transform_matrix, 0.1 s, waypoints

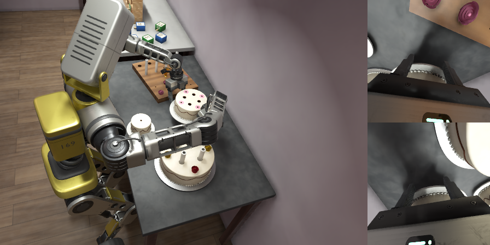R 551 -47 81, -3 24 -97, -99 -13 0, 72. L 522 156 80, 3 -23 -97, 99 14 0, 72. Base. Camera -102 -682 1062, 43 51 -74, 85 -51 14
right matrix: 0.127 -0.991 -0.032 0.551 -0.963 -0.131 0.236 -0.047 -0.239 0.000 -0.971 0.081; gripper: 0.072
left matrix: -0.141 0.990 0.030 0.522 0.961 0.144 -0.235 0.156 -0.237 -0.005 -0.972 0.080; gripper: 0.072
base: 0.000 0.000 0.000

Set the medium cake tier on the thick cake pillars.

right matrix: 0.143 -0.989 -0.036 0.524 -0.955 -0.147 0.256 -0.068 -0.259 -0.002 -0.966 0.165
left matrix: -0.143 0.989 0.039 0.508 0.955 0.148 -0.259 0.120 -0.262 0.000 -0.965 0.164
